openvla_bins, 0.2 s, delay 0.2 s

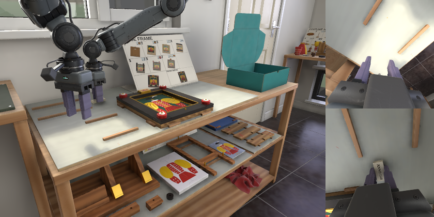R -281 -45 930, 1 93 36, -62 -28 73, 23. L -243 12 618, 1 93 37, 92 14 -37, 46. Base. Camera 326, -1 -93 -36

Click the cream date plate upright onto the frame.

139 115 118 128 128 128 30 128 128 128 128 128 128 124 128 128 128
